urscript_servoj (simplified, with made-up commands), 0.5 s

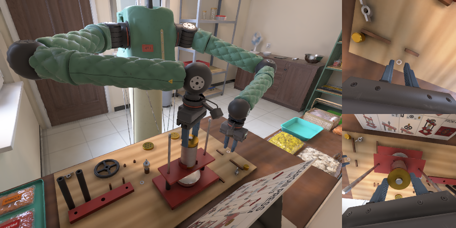R joints 87 33 -91 98 87 -88 31, 803 -68 219, 0 0 -100, 55 -84 0, 56. L joints 67 47 -85 107 71 -83 -5, 719 201 38, 0 0 -100, -91 -42 0, 26. Torso joints 728. Base. Camera 1212 -306 571, -81 33 -49, 36 93 3
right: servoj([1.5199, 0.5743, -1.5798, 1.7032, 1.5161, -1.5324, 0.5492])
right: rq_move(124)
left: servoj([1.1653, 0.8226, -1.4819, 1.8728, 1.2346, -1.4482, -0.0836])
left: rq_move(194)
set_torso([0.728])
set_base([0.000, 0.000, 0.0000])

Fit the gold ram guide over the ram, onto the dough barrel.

right: servoj([1.5117, 0.5749, -1.5823, 1.7032, 1.5069, -1.5260, 0.5487])
right: rq_move(147)
set_base([0.000, 0.000, 0.0001])
